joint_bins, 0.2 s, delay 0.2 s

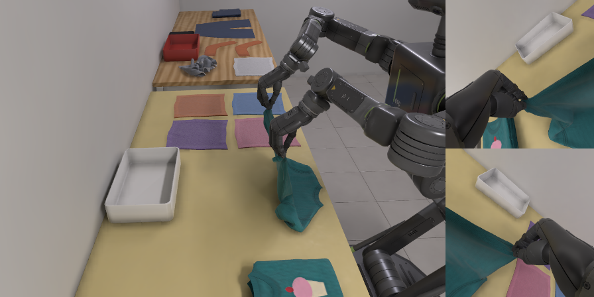R joints 111 49 -101 122 65 -76 77, 465 -163 265, 2 0 -100, 100 0 2, 0, tips 14 43 125, 22 49 125, 5 52 126, -13 47 122, -27 48 109. L joints 106 43 -95 120 64 -81 80, 465 126 266, 1 0 -100, -100 0 -1, 0, tips 14 -42 125, 23 -54 127, 3 -48 125, -13 -47 122, -27 -49 109. Torso joints 301. Base. Camera 634 998 823, 0 -85 -53, -100 2 -3

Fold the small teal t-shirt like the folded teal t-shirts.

119 123 126 115 118 137 126 0 128 128 128 128 128 128 128 128 128 128 128 128 128 128 128 121 124 124 115 118 138 126 0 128 128 128 128 128 128 128 128 128 128 128 128 128 128 128 127 128 128 128
